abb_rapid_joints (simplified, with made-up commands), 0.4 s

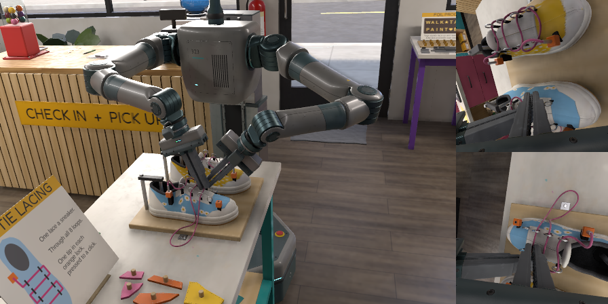R joints 91 1 -93 75 -82 66 -116, 627 198 937, 0 37 -93, 16 -92 -36, 5. L joints 67 59 -69 105 -72 60 42, 599 203 931, 10 -69 -72, -5 72 -69, 5. Torso joints 677. Base. Camera 1606 741 1574, -82 -38 -43, -40 92 -6
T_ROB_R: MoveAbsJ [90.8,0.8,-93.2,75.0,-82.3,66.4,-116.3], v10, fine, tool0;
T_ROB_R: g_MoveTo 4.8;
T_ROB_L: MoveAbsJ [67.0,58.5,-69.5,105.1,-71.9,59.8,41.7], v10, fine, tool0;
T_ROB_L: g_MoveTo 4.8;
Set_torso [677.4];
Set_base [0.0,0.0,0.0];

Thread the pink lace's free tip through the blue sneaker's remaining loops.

T_ROB_R: MoveAbsJ [90.8,0.8,-93.2,75.1,-82.2,66.5,-116.3], v10, fine, tool0;
T_ROB_R: g_MoveTo 19.8;
T_ROB_L: MoveAbsJ [67.0,58.6,-69.4,105.2,-72.0,59.7,41.7], v10, fine, tool0;
T_ROB_L: g_MoveTo 0.0;
